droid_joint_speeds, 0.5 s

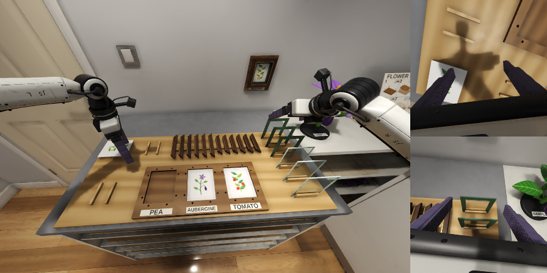R joints 59 54 -47 103 -132 74 -142, 636 -313 173, 70 1 -71, 1 -100 0, 116. L joints 110 50 -122 86 -74 76 -26, 506 336 82, -2 -1 -100, -83 -55 3, 110. Torso joints 386. Base. Head 3 43. Camera 153 4 501, 73 3 -68, 4 -100 0

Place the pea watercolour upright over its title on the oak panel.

[0.00, 0.00, 0.00, 0.00, 0.00, 0.00, 0.00, 0.09, -0.21, 0.02, 0.13, -0.77, 0.03, 0.08, -1.44, 0.14, 0.000, 0.000, 0.000, 0.000, 0.00, 0.00]
